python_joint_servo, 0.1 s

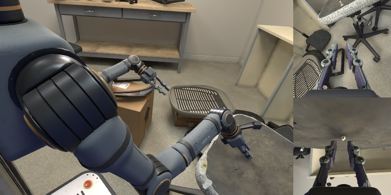R joints 20 8 81 -22 -69 -128, 637 -380 609, 49 -48 -73, 75 66 7, 25. L joints 29 6 70 65 -79 -103, 631 75 674, 30 -83 -46, -90 -9 -42, 20. Torso joints 486. Camera 13 -425 1166, 57 59 -57, 74 -67 5
right.servo_j([0.358, 0.143, 1.409, -0.388, -1.212, -2.238])
right.gripper.move(0.025)
left.servo_j([0.498, 0.111, 1.223, 1.138, -1.372, -1.789])
left.gripper.move(0.020)
torso.move(0.486)

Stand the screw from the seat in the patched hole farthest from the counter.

right.servo_j([0.341, 0.151, 1.418, -0.363, -1.189, -2.266])
